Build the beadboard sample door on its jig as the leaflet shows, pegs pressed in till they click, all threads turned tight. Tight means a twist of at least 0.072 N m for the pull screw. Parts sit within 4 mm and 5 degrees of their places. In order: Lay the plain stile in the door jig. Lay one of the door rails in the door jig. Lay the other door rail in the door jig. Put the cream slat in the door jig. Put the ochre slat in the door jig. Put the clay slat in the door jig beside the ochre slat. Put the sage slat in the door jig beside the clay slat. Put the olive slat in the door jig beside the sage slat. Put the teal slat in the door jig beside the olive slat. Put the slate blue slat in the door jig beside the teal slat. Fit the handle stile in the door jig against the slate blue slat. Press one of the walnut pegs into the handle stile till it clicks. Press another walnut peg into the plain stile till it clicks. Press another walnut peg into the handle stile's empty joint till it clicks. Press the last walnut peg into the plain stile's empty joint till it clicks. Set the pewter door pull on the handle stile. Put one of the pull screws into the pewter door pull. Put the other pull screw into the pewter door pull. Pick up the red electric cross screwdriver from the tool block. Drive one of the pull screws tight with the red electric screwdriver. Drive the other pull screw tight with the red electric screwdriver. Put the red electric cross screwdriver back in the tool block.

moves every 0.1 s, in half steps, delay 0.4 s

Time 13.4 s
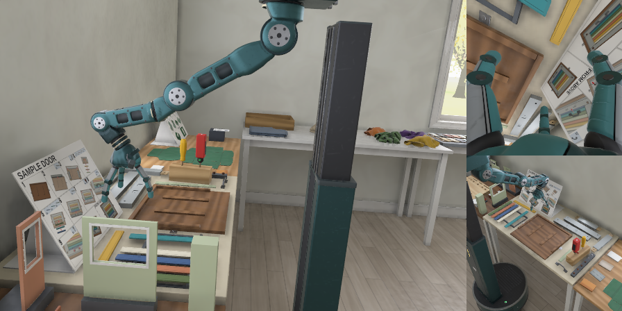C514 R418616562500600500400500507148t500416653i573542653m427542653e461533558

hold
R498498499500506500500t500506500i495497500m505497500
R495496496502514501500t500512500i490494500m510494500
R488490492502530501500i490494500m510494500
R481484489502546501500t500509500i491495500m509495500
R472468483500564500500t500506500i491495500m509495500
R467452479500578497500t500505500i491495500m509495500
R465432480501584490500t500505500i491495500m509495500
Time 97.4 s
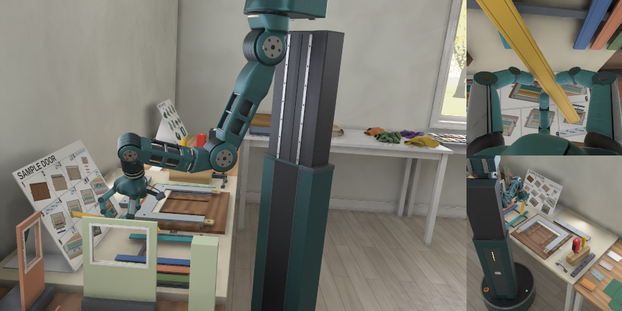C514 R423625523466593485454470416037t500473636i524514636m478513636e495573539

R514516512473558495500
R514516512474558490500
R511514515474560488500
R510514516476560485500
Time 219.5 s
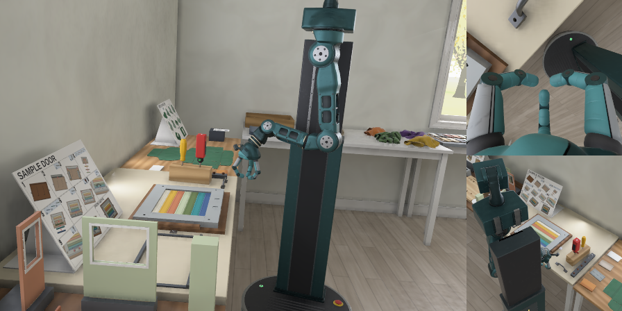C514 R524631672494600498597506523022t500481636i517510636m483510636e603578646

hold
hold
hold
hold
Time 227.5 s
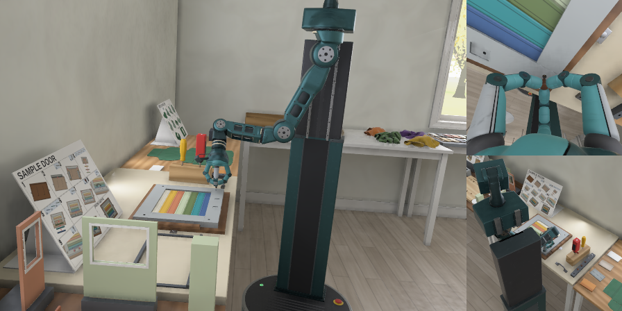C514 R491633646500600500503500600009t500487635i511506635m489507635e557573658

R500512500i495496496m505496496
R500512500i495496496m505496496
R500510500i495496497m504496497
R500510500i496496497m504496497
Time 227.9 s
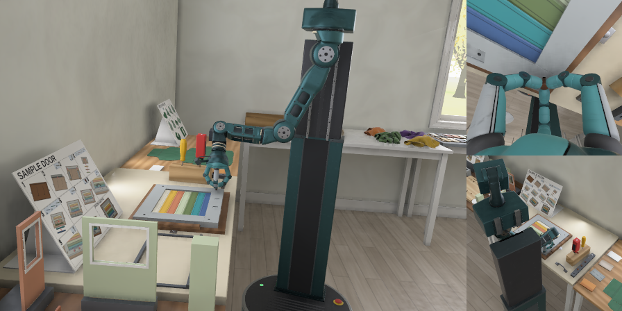C514 R491636646500600501503499600009t500487635i511506635m489507635e557573658

R500510500i496496498m504496498
Ri496496497m504496498
Ri496496497m504496498
Ri496496497m504496497
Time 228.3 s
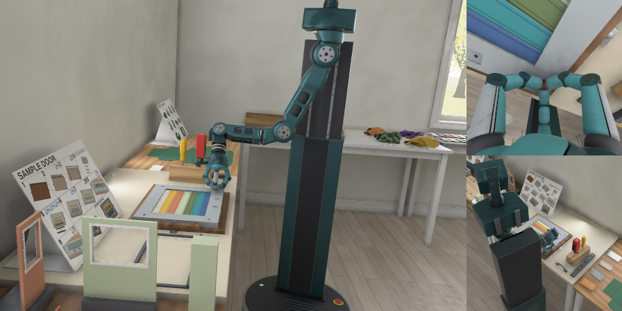C514 R491637646500600501503499600009t500487635i511506635m489506635e557572658

Ri496496497m504496497
R500500500i496496497m504496497
Ri496496497m504496497
Ri496496497m504496497
Ri496496497m504496497
R500500500i496496497m504496497
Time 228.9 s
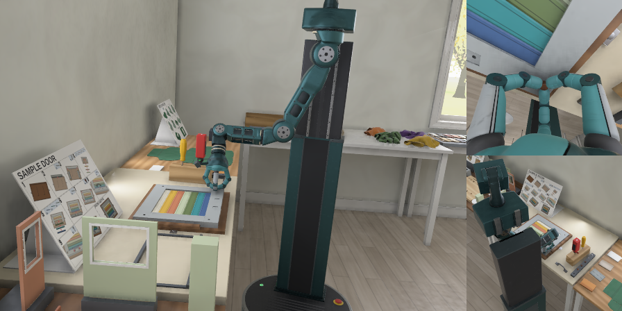C514 R491638646500600501503499600009t500487635i511506635m489506635e557572658

Ri496496497m504496497
Ri496496497m504496498
Ri496496497m504496498
Rt500502499i497497498m503497498
Rt500501499i499499499m501499499
Rt500499500i501500500m500500499
R500498500t500498500i501501500m499501500
R502492501i501501500m499501500
R502486501
R501484498497500500500
R501490498t500499500i501501500m499501500
Rt500499501m499501501
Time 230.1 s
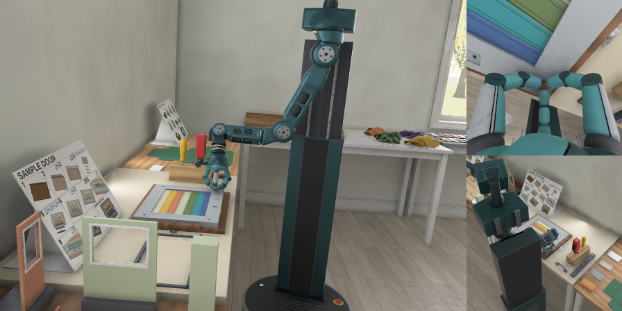C514 R491638646500600501503499600012t500485635i512507636m488507635e557572658

Rt500499501i502501501
Rt500503501i498499501m502499501
Rt500505501i497498501m504498501
R500498500i496498500
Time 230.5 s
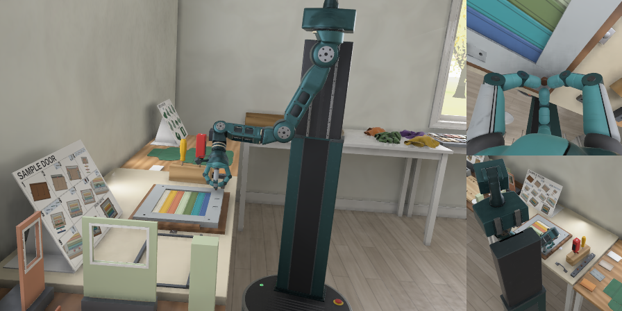C514 R491635646499600500503500600014t500485635i513507635m487508635e557573658

Rt500505500i496497500m504497500
Rt500505500i496497500m505497500
Rt500505500i496498500m505497500
Rt500505500i496497500m505497500
Rt500501499i498499499m502499499
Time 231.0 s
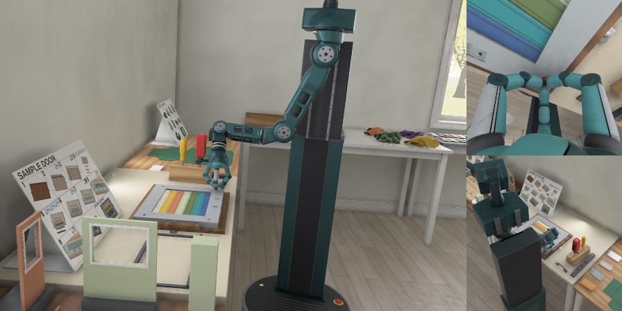C514 R491635646500600500503500600008t500488637i511506637m489506637e558573658

Rt500509493i488493491m512493490
Rt500516487i480489481m520488480
Rt500520483i477487476m524486474
R500502500t500518484
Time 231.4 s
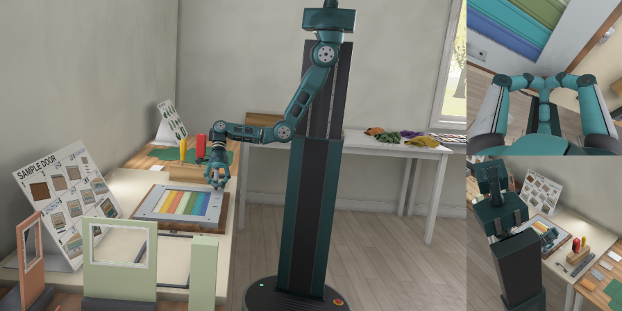C514 R491635646500600500503500600000t500492638i508504637m493504638e557573658

R500504500m523487476
R500508500t500517485
R500514500
R500520500
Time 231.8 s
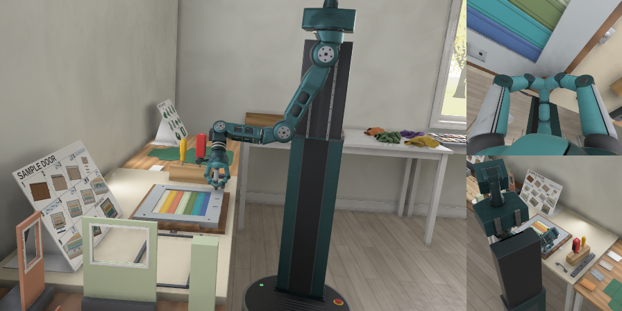C514 R491635646500600500503500600000t500494636i506503636m494503637e557573658

R500522500
R500524500
R498524499
hold
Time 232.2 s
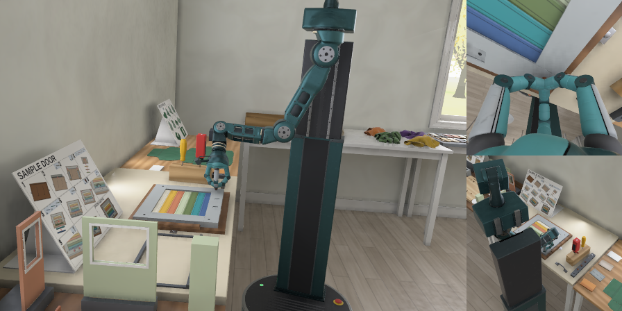C514 R491636646499600500503500600000t500494636i506503636m494503636e557572658

R498518499
hold
hold
R498514499
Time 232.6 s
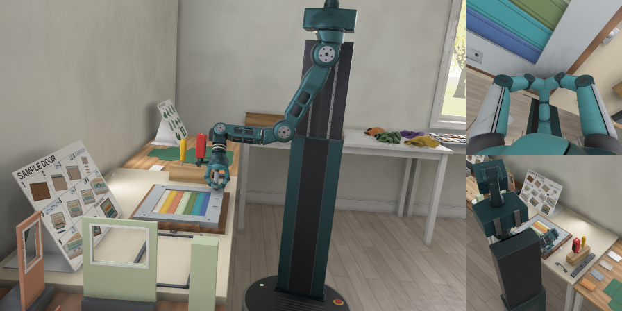C514 R491637646499600500503500600000t500494636i506503636m494503636e557572658

R500508500
R506500500
R516490500501502498500
R538484499
R561482500500502500500i479488478m522487477
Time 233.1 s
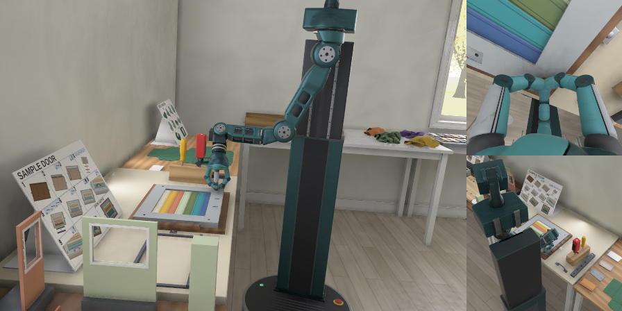C514 R491637646499600500503500600000t500494636i506503636m494503636e557572658

R589488501500504500500t500510490i485491485m515491484
R608494501500506500500t500497498i499500495m501499495
R616500501t500487501i510506500m490506500
R616502501500504500500t500487501i511506501m489506501
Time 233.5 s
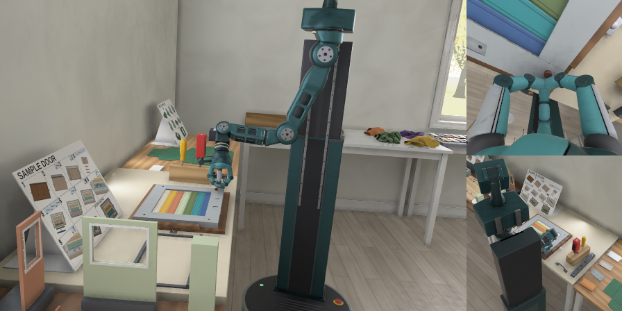C514 R496635646500600500504500600000t500494636i506503636m494503636e561574658

R605502502500504500500t500489503
R588502500500504500500t500496500
R562502499t500499500
R540502500501502498500
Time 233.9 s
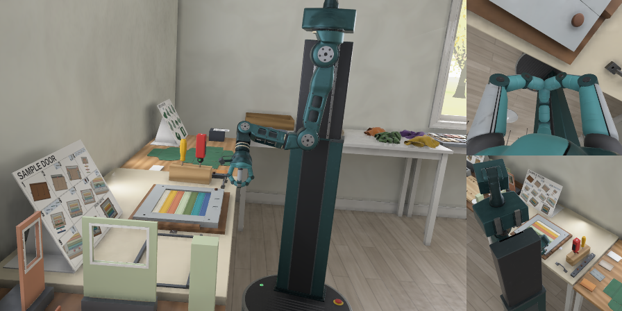C514 R518634646499600500507500600007t500487635i510506634m490506635e582579656

R517502502
R504502501
hold
hold
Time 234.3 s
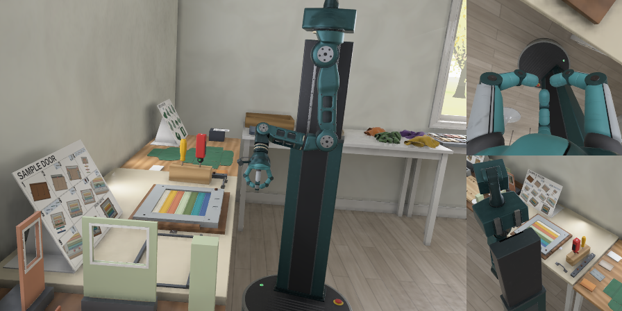C514 R535634646499600500510500600022t500480636i517510636m483510637e601578653

hold
B502500495
B505500486
B509500475
B512500465
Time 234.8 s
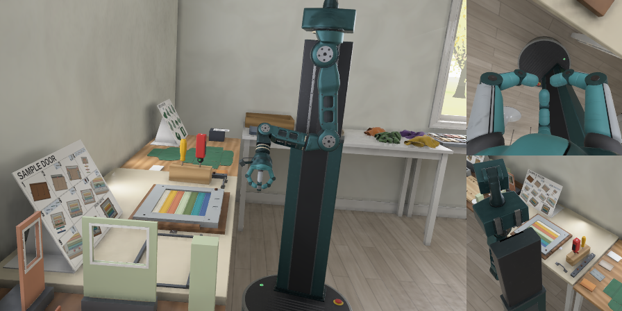C514 R536634646499600501510500599022t500480636i517510636m483510637e604578653

B516499455
B519499446
R500500500 B521499439
B523499433
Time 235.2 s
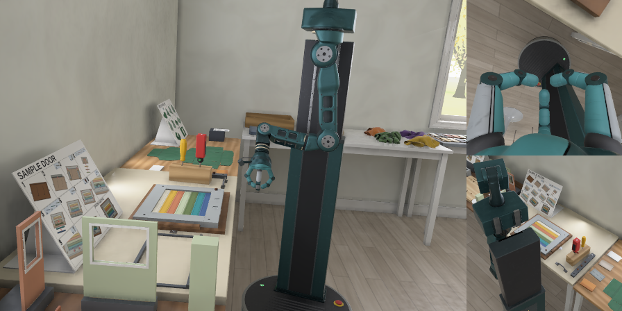C514 R535634647499600500514500599022t500480636i517510636m483510637e602578651

B526498426
B528498422
B528498419
B529498418
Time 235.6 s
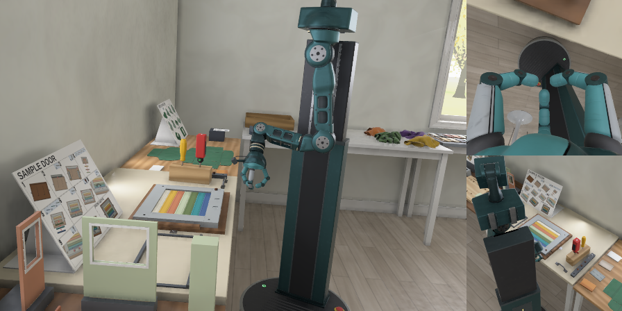C514 R529634649500600501528500596022t500480636i517510636m483510637e596578643

R499500502 B529498416
R500500503 B529498417
B528498419
B527498423
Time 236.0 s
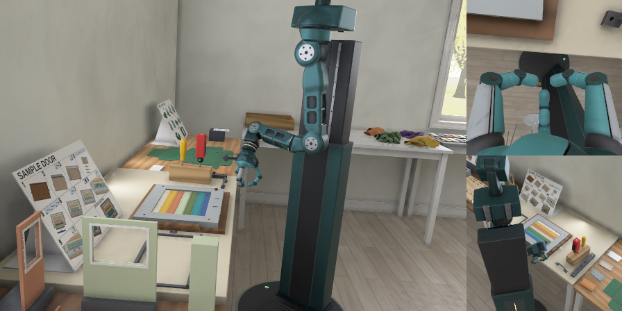C514 R520634654500600501549500587022t500480636i517510636m483510637e585578633

B525498427
R500500500 B524498433
B521498441
B518499449
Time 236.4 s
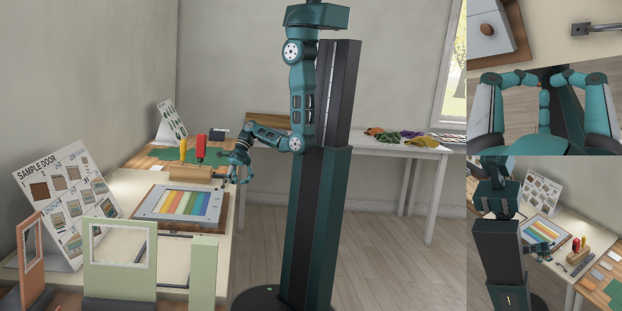C514 R513634662500600501568500573022t500480636i517510636m483510637e570578626

B514499458
B512499467
B508499477
B504499487
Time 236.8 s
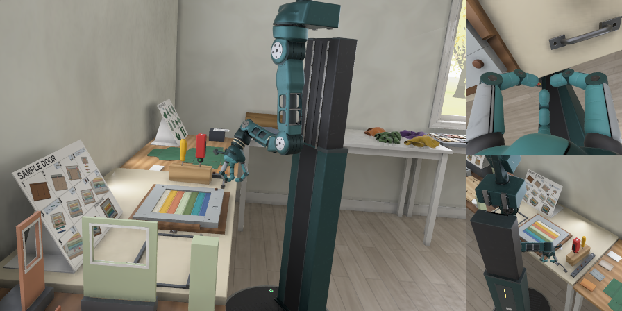C514 R508634669500600501581500558022t500480636i517510636m483510637e557578623

R500500497
R501500498
hold
hold
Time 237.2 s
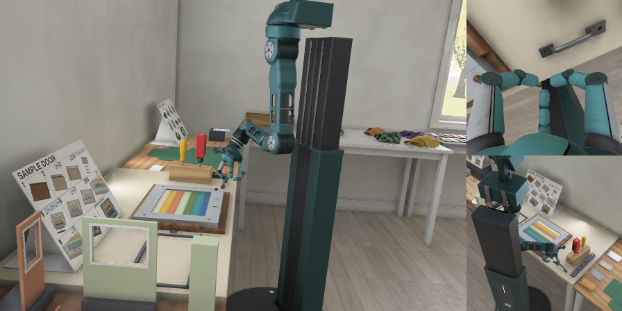C514 R506634673500600501587499550022t500480636i517510636m483510637e551578622

hold
R498498514 B500500500
R497494534500502500500
R492490564499504502500
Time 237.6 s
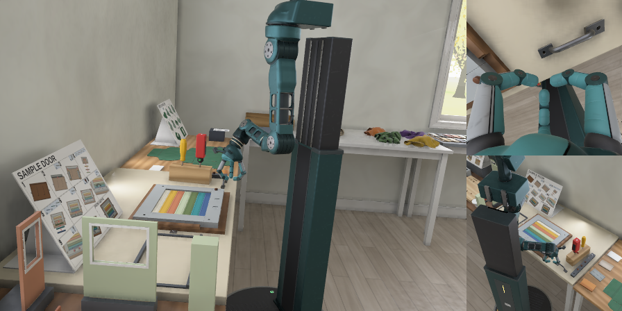C514 R506634673500600501587500549022t500480636i517510636m483510637e551578622

R485488587
R476486612499502502500
R470486625
R459490626
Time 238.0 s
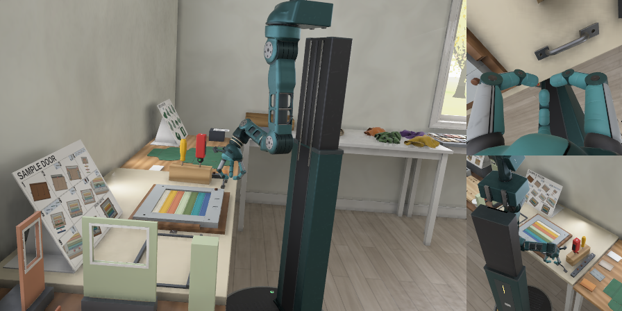C514 R506634676500600501587500549022t500480636i517510636m483510637e549578625

R450498615
R441512592
R439522566501500498500
R450526536
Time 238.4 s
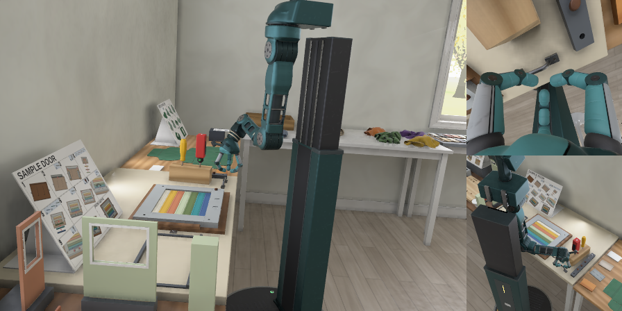C514 R502631698499600500588501547022t500480636i517510636m483510637e541578645

R464526511
R483520495
R494512492
R501506493
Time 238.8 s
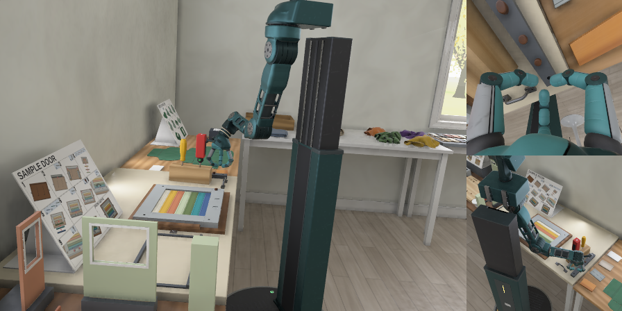C514 R491633718500600499588501547022t500480636i517510636m483510637e532572666

hold
hold
hold
R498504499
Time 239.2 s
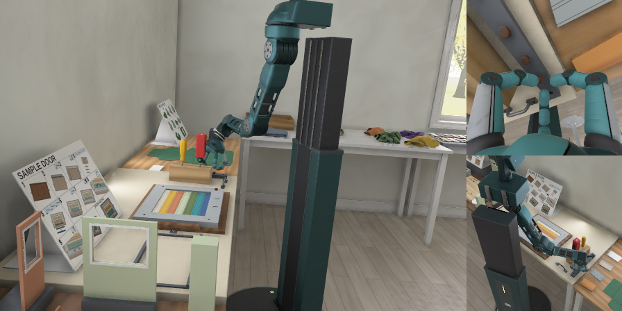C514 R486637719500600500588500547022t500480636i517510636m483510637e529571668

R498508496
R498512493
R499516492
R500518494
R498516499
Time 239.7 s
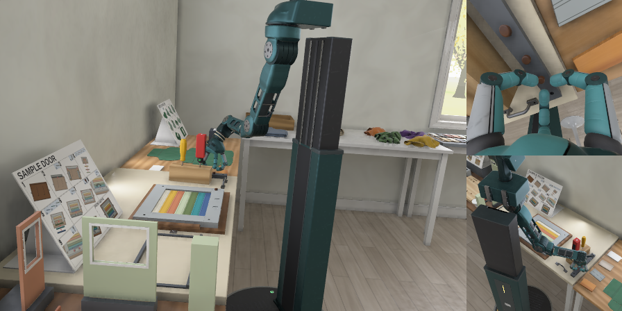C514 R486638719500600500588500547022t500480636i517510636m483510637e529571668

R498510499
R498508499
R500504500
hold
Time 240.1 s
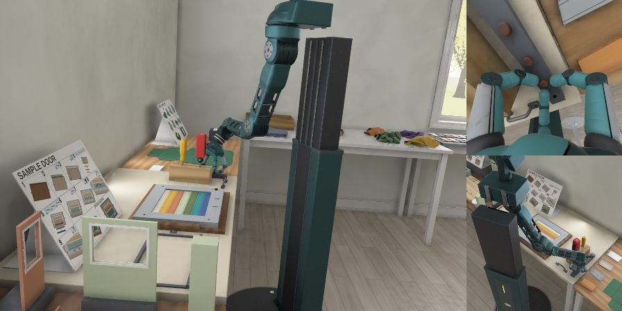C514 R486641717500600500588500547022t500480636i517510636m483510637e529571667

Rt500503500i498499500m502499500
Rt500505500i496498500m504498500
hold
Rt500504501i496498501m504498501
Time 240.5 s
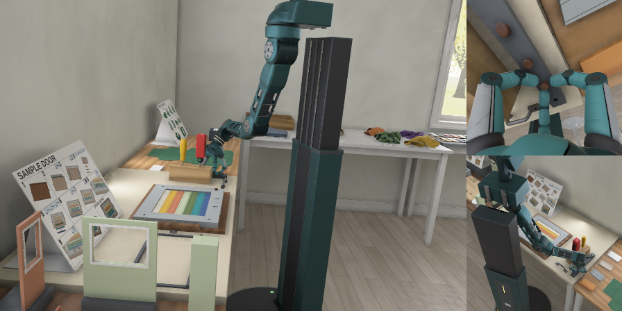C514 R485642717500600500588500547022t500481636i517510636m483510636e529571667

Rt500503501i496498501m504498501
Rt500504500i496498500m504498500
Rt500499500i498499500m499500500
Rt500501499i498499498m503498498
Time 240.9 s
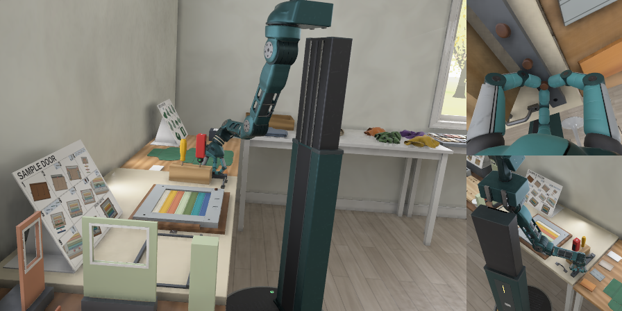C514 R485642717500600500588500547014t500485636i514508636m487508636e529571667

Rt500503497i495497496m505497496
Rt500505496i494496495m507496495
Rt500505497
hold
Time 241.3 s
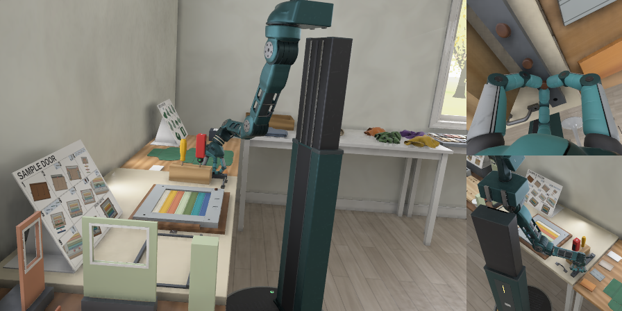C514 R485642717500600500588500547011t500487637i512507637m488507637e529571667

Rt500504498
hold
hold
R500498500
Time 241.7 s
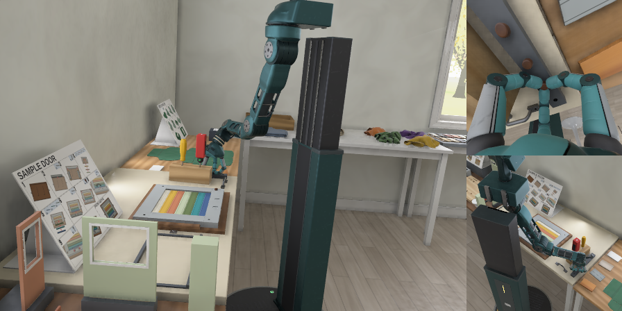C514 R485643717500600500588500547009t500488635i511506635m489506635e529571667

R500492500
R500484503
R502476504
R506468505
R514464505502496501500
R533466489500490503500
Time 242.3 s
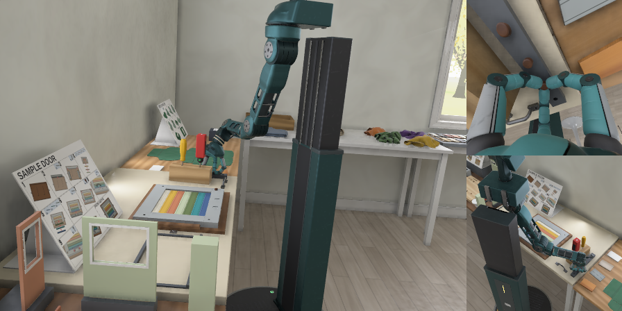C514 R485642717500600500588500547009t500488635i511506635m489507635e529571667

R549470468499486504500
R560476438502480507500
R559482414503472508500
R545492391505466507500
